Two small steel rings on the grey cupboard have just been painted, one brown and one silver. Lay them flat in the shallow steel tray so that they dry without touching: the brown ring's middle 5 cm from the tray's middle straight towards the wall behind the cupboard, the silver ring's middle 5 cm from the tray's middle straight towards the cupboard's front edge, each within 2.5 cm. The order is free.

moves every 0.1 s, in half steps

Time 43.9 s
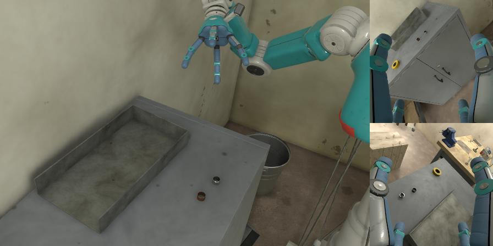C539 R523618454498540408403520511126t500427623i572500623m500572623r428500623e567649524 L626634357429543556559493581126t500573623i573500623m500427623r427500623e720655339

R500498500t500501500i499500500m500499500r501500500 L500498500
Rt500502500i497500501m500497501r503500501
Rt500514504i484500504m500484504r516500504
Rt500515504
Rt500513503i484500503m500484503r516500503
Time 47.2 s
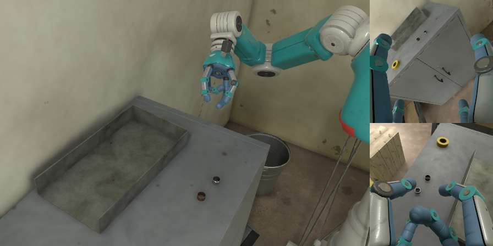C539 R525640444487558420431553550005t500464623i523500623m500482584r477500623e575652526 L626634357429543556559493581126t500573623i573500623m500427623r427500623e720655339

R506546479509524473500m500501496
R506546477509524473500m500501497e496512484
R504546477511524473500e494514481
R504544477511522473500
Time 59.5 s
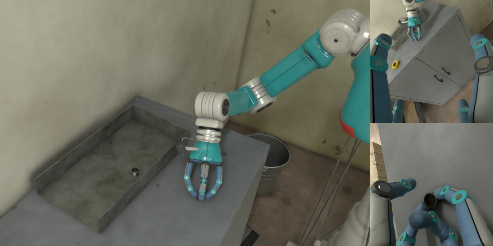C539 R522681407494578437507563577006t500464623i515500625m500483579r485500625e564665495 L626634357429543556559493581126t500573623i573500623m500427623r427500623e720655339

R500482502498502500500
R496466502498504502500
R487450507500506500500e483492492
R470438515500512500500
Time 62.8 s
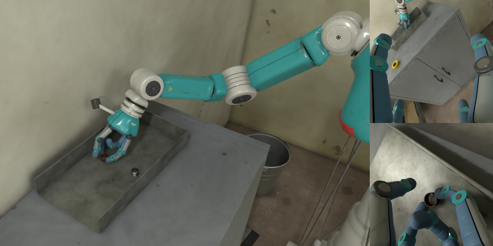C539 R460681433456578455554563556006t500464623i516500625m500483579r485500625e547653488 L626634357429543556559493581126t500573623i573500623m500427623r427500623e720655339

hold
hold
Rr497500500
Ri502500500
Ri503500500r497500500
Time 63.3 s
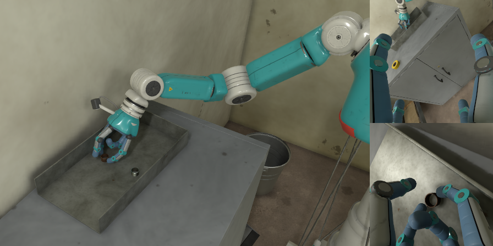C539 R460681433456578455554563556006t500464623i519500625m500483579r481500625e547653488 L626634357429543556559493581126t500573623i573500623m500427623r427500623e720655339

hold
Rr498500500
Ri501500499r498500500
Rr498500500
Ri500500499r498500500
Ri499500499r498500500
R500496502r499500498
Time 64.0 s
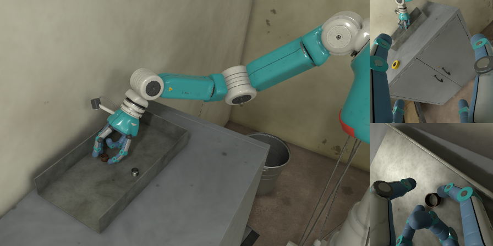C539 R460681433456578455554563556006t500464623i520500623m500483579r477500625e547653488 L626634357429543556559493581126t500573623i573500623m500427623r427500623e720655339

R504484502
R506466503500498498500r500500499e498496502
R513448507500494498500
R519432510500490500500
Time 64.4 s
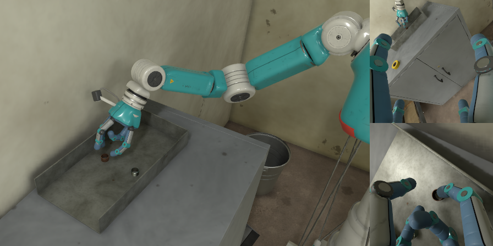C539 R462673434458578454553563557006t500464623i520500623m500483579r477500623e546652489 L626634357429543556559493581126t500573623i573500623m500427623r427500623e720655339

R530422517500482500500
R539414524500474500500
R543416527500470500500e494476535
R541426528500472500500e495480529
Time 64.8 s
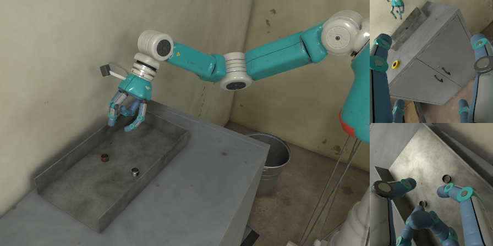C539 R469657438465578448543563565006t500464623i520500623m500483579r477500623e544647497 L626634357429543556559493581126t500573623i573500623m500427623r427500623e720655339

R537440524500478500500
R528456519500484500500
R515476510500490498500
R506490503
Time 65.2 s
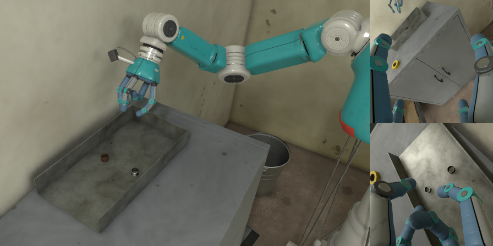C539 R475648442473578444534563570006t500464623i520500623m500483579r477500623e544644501 L626634357429543556559493581126t500573623i573500623m500427623r427500623e720655339

hold
R500498500
hold
hold
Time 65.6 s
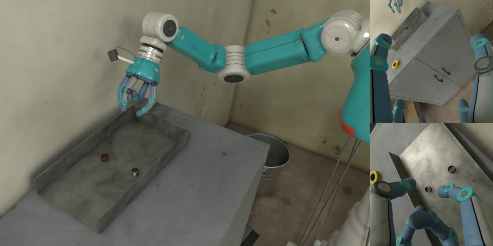C539 R475648442473578444534563570006t500464623i520500623m500483579r477500623e543644501 L626634357429543556559493581126t500573623i573500623m500427623r427500623e720655339

hold
hold
hold
hold
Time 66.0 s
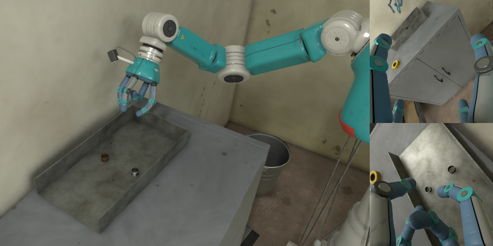C539 R475648442473578444534563570006t500464623i520500623m500483579r477500623e543644501 L626634357429543556559493581126t500573623i573500623m500427623r427500623e720655339

done
